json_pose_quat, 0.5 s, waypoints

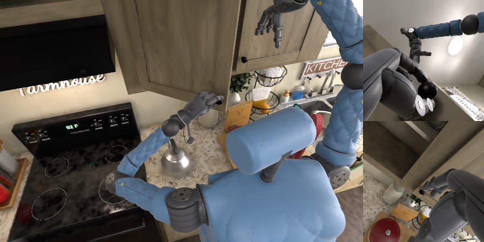R 396 -169 858, 0 0 -100, 100 -1 0, 96, tips 17 -13 122, 29 106 123, 6 107 125, -18 107 121. L 363 20 651, 36 -93 -8, 28 19 -94, 9, tips 17 -28 123, 25 -64 125, 6 -45 64, -13 -42 57. Camera -242 294 1176, 70 -14 -70, -25 -97 -5
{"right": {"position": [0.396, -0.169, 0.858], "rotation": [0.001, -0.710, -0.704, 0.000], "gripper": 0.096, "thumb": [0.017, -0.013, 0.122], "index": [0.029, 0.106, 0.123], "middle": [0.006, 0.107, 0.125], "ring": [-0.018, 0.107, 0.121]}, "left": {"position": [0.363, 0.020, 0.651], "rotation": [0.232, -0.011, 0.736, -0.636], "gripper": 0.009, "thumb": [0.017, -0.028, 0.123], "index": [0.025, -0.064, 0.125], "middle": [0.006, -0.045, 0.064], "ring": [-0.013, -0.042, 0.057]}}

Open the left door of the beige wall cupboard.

{"right": {"position": [0.396, -0.168, 0.858], "rotation": [0.000, -0.710, -0.704, 0.001]}, "left": {"position": [0.294, 0.113, 0.652], "rotation": [0.156, 0.086, 0.726, -0.664], "gripper": 0.000, "thumb": [0.020, -0.055, 0.113], "index": [0.023, -0.033, 0.111]}}
